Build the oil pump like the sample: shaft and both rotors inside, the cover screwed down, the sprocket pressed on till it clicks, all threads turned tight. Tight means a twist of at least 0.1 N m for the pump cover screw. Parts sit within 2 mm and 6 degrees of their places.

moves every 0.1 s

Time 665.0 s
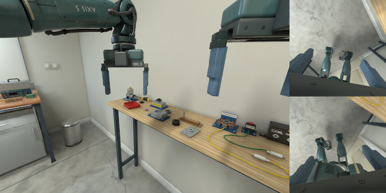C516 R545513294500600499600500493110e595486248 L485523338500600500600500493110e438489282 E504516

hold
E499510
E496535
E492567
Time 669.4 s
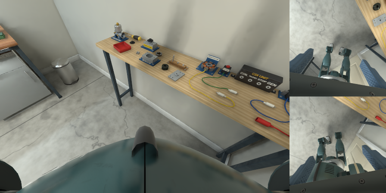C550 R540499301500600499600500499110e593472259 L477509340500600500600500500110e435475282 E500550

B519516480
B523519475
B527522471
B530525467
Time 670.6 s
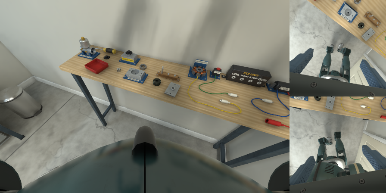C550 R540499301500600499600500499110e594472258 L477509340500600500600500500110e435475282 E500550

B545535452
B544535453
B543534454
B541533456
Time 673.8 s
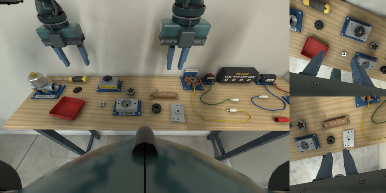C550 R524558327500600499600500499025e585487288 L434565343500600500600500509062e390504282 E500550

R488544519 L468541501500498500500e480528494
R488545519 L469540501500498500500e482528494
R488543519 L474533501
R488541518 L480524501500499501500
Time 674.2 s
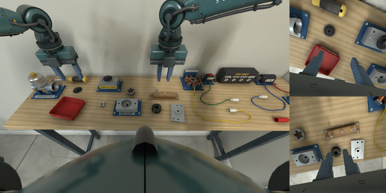C550 R519577335501600499600499498025e577496298 L421582343501600500599500511062e383515280 E500550

R491534515e484518515 L489513501
R493526511e488513510
R496513506e494507505
hold
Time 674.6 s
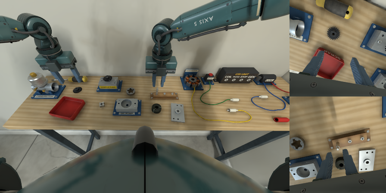C550 R516589340501600500600499498025e572502303 L418585343500600500599500512062e382517279 E500550

hold
hold
R500500500
R500501500
R501507501
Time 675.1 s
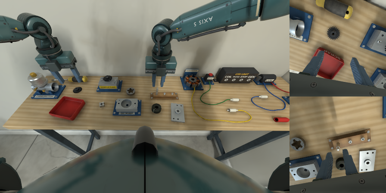C550 R516589341501600500600499498025e572502303 L418585343500600500599500512062e382517279 E500550

R502514502
R501519502
R500519501
R500517500e503516506
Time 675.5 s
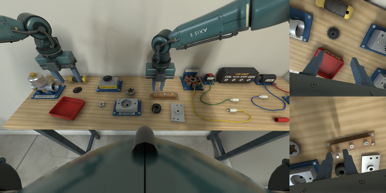C550 R516596341501600500600499498025e571506305 L418585343500600500599500512062e382517279 E500550

R500513500
R501508500
R500503500
hold
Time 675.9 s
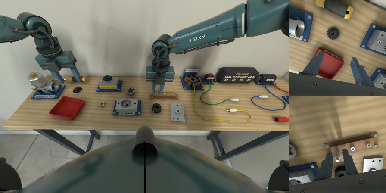C550 R516600341501600500600499498025e572510306 L418585343500600500599500512062e382516279 E500550

R500500500500500500476
hold
hold
hold
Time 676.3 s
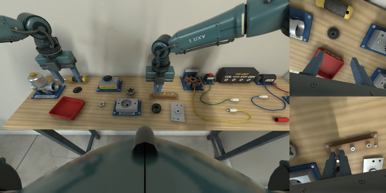C550 R516600341501600500600499498009e572510306 L418585343500600500599500512062e382516279 E500550

hold
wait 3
R499486500
R496473498
R482470491
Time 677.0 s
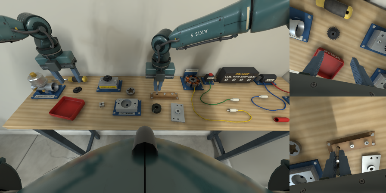C550 R516594341501600500600499498008e572507305 L418585343500600500599500512062e382516279 E500550

R467476483
R457485478
R454494477e465493500
R452500476e462497500
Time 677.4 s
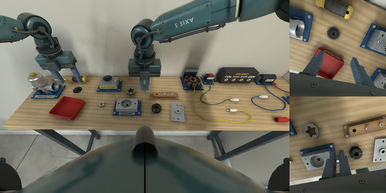C550 R499587333501600500600499498008e561503305 L418585343500600500599500512062e382516279 E500550

R454503477e463501500
R464506482e471503500
R476508488e479504500
R488506493
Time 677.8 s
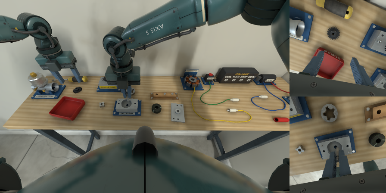C550 R483589325501600500600499498008e547504305 L418585343500600500599500512062e382516280 E500550

R495503498
hold
R500500500
hold
hold
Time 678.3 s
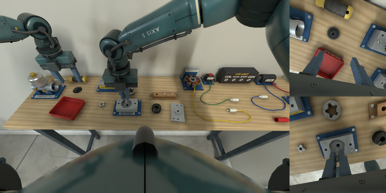C550 R481590324501600500600499498008e546504305 L418585343500600500599500512062e382517279 E500550

hold
R501501501
R501502501
R501504501
R500505500
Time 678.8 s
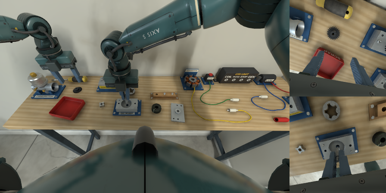C550 R482591325501600500600499498008e546505305 L418585343500600500599500512062e382517279 E500550

R500505500
R500505500
R500506500
R500506500
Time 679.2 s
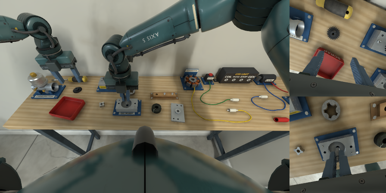C550 R482594325501600500600499498008e546506306 L418585343500600500599500512062e382517279 E500550

R500506500
R500505500
R500505500
R500506500
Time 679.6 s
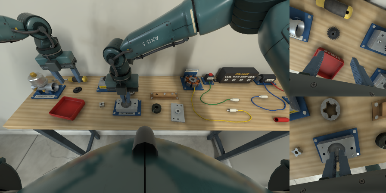C550 R482596325501600500600499498008e545507306 L418585343500600500599500512062e382517280 E500550

R500506500
R500506500
R500506500
R500505500
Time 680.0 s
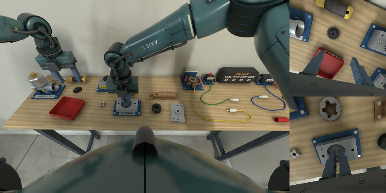C550 R482599325501600500600499498008e545509307 L418585343500600500599500512062e382517279 E500550

hold
hold
R500501500500500500512
hold
hold
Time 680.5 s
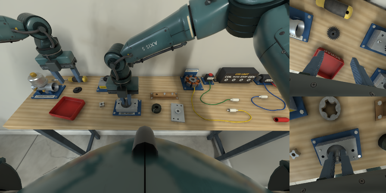C550 R482599325501600500600499498015e545509307 L418585343500600500599500512062e382517280 E500550

hold
R500496500
R500487500
R500480500
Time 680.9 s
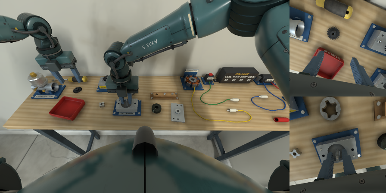C550 R482597325501600500600499498020e545508306 L418585343500600500599500512062e382517279 E500550

R500478500
R500481500e503489495
R500489500e501493497
R500497500e500498499
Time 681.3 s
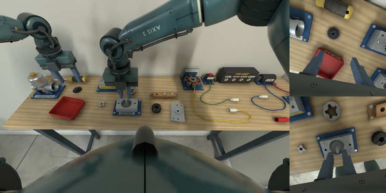C550 R482589325501600500600499498020e547504305 L418585343500600500599500512062e382516279 E500550

hold
hold
R506497499500505500518
R513495498500510500500
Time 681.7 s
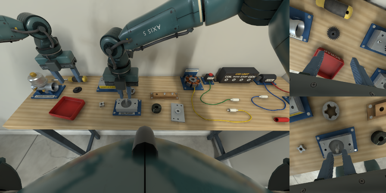C550 R483589324501600500600499495022e548503304 L418585343500600500599500512062e382516279 E500550

R518495498500514500500
R522496498500517500500
R523498497500518500500
R524498497500518500500 L502500500
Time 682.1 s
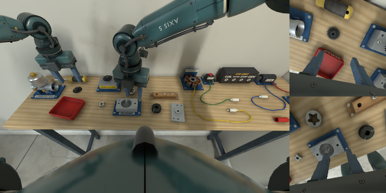C550 R492587323501600501596500472038e555499303 L418585343500600500599500512062e382516279 E500550

R524498497499518500500e516488493 L513502501
R523498497499519500500 L525504502
R523499498500519500500 L537506503
R524499498500518500500 L545508503
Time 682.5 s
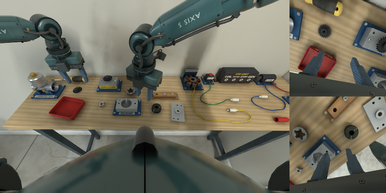C550 R500586322501600500586500449038e562494300 L425586344500600500599501512062e386516284 E500550

R524499497500518500500 L549508503e525495524
R524499497500518500500 L549508503500499499500e528495524
R523499497500518500500 L549508504e531497524
R523499497500519499500e521499494 L549508504
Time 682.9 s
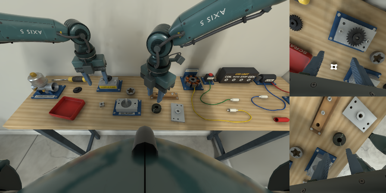C550 R511586321500600500569500428038e569490296 L446590345500600500599500513062e398514295 E500550

R524499497500519499500e524503496 L549507504
R523499497500518500500e527506497 L549507504
R523499497500518500500e530510497 L547508504
R523499498499518500500e531513497 L546508504
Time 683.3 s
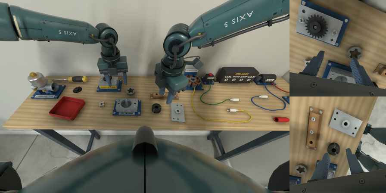C550 R522585319501600500543500410038e581492294 L471593348500600500599500513062e414515304 E500550

R524499498499518500500e529511495 L538506503
R523498497500518500500e528510493 L527504502
R523499497500518500500e527511491 L514502501
R523499497500518500500e526512490
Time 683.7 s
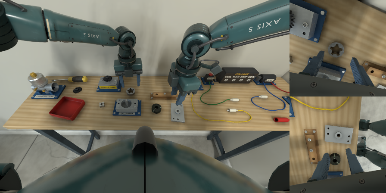C550 R532585318500600500516500401038e594498291 L483596348500600500599500513062e424517308 E500550

R523499497500518499500e526513490 L500500500
R522499497500518499500e525514490
R518499498500515500500e521513491
R514499498500511500500e514508492
